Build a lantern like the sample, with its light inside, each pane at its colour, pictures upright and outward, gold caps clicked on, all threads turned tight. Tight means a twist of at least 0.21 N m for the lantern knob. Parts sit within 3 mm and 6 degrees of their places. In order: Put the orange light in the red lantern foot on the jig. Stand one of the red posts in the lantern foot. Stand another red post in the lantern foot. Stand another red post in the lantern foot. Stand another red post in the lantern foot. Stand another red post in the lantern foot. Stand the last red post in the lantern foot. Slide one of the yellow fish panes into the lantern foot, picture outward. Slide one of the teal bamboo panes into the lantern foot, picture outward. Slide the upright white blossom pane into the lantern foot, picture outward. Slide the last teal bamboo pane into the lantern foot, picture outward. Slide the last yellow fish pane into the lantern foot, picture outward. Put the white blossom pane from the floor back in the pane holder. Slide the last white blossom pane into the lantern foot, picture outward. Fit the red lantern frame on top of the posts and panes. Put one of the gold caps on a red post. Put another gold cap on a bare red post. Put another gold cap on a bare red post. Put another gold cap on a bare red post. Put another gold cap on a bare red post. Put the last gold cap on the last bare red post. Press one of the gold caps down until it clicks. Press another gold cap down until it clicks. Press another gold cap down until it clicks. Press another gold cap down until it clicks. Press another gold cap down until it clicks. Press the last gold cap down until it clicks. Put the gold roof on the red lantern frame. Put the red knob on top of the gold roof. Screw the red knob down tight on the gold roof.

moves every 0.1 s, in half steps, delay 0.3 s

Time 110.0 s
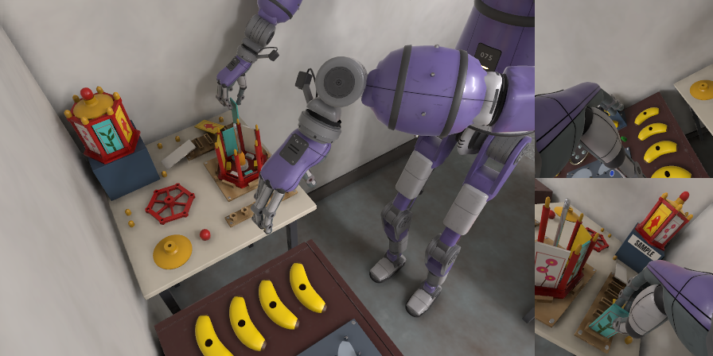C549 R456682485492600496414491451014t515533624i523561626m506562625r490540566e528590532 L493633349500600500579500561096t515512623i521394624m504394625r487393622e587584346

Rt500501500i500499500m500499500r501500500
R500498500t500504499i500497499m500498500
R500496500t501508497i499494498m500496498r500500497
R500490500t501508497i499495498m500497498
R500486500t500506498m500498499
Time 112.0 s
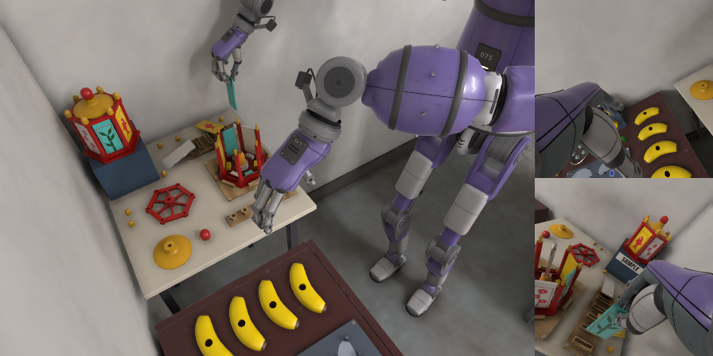C549 R456657485492600496413491451002t515538624i524555625m507556625r490541563e537584540 L493632349500600500579500561096t515512623i521394624m504394625r487393622e587584346

R568478446500552500500t501506498m500497499r500500497
R579490435499562502500t501504499i500497499m500498499r500501497
R580498427499568502500t501502499i500498499m500499499r500501499
R576500417499572502500r500500501
R555500406499576502500t501502499r500499503e380532376
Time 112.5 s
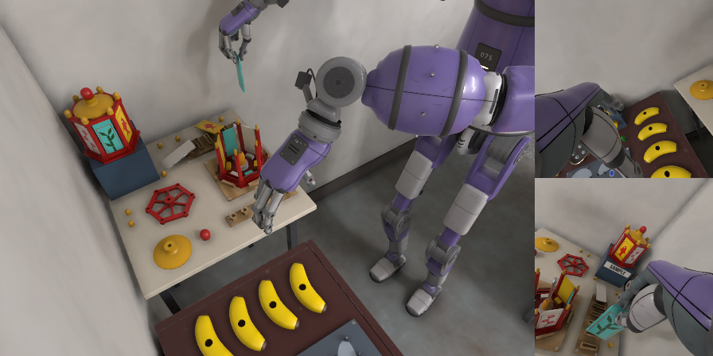C549 R468639477492600498404492474000t515540624i524554626m506555625r490541560e541581543 L493633349500600500579500561096t515512623i521394624m504394625r487393622e587584346

R511502396501576503500t500502500i499499500m500499500r500499503e378530336
R473500389504574502500t501503500e396524313
R458506387503572499500t501504499e425500311
R454512392503570499500i500497499m500498499e451474317
R452524402504562502500t500503499e476472330
